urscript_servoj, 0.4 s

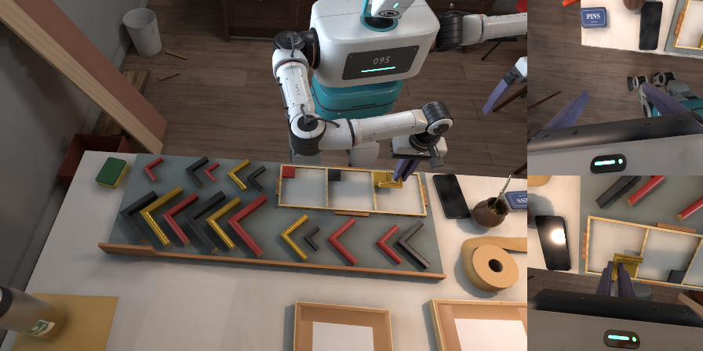R joints 91 7 -83 94 -89 97 -79, 394 38 80, 1 0 -100, -24 -97 0, 12. L joints 136 83 -101 124 116 -115 46, 291 365 212, 0 0 -100, 0 -100 0, 128. Torso joints 370. Base. Camera 871 -448 975, -52 8 -85, 16 99 -1
servoj([1.5802, 0.1151, -1.4449, 1.6428, -1.5581, 1.7006, -1.3737]) # right
rq_move(231) # right
servoj([2.3754, 1.4428, -1.7572, 2.1594, 2.0229, -2.0108, 0.8102]) # left
rq_move(0) # left
set_torso([0.370])
set_base([0.000, 0.000, 0.0000])

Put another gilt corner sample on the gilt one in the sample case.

servoj([1.5732, 0.1159, -1.4514, 1.6430, -1.5658, 1.6940, -1.3745]) # right
rq_move(237) # right
